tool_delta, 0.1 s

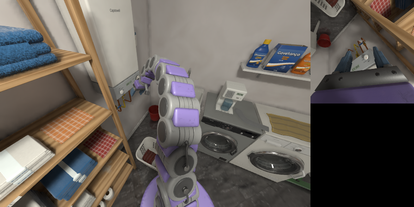R -137 444 618, -48 85 22, -76 -28 -59, 63. Base. Camera 1812, 0 66 75, 100 0 0

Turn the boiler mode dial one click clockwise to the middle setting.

R484489529490483500497 B500500500
